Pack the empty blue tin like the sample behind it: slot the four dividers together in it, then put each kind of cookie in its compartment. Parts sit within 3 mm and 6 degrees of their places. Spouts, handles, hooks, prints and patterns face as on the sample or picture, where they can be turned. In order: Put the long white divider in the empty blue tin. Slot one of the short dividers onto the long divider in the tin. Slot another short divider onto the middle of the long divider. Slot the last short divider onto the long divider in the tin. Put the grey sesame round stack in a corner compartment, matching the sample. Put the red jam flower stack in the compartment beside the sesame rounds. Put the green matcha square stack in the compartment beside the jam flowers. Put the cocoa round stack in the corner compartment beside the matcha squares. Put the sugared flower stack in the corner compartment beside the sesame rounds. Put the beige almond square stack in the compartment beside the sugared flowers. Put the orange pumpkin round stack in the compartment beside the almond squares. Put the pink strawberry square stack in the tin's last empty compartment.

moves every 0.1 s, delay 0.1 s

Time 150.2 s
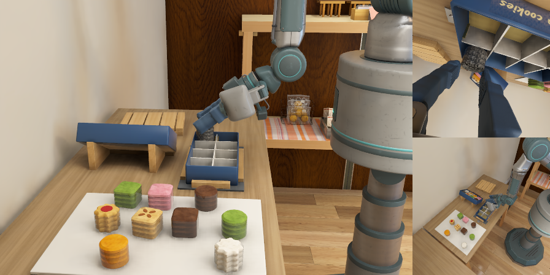C521 R495585492421561505493499400042e555451494

R502507500
hold
hold
hold
R501498501500500500503
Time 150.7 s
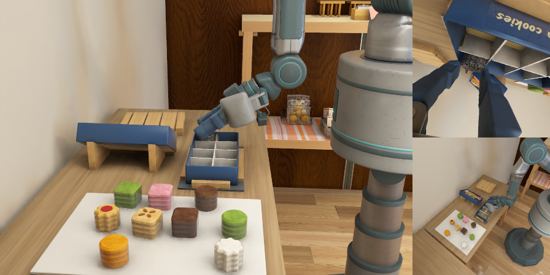C521 R495588492421561505493499400042e553454493

hold
hold
hold
hold
